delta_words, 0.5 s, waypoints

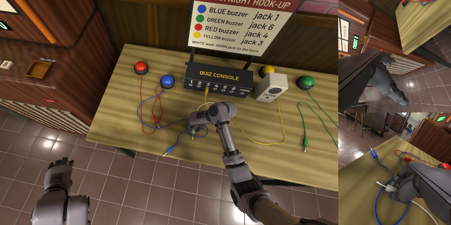R 129 802 251, -3 99 -17, -98 0 19, 14, tips 15 32 125, 22 61 125, 5 61 125, -11 40 66, -27 38 59. L -407 687 17, -40 92 -5, 17 2 -98, 96, tips 15 12 123, 26 -105 124, 5 -106 125, -16 -106 122, -40 -102 103. Base. Camera 819, 0 92 40, 100 0 0

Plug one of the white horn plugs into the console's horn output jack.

R right 1 up 1 close 14t503529487i499486494m500487493r500500496l500500497 L right 0
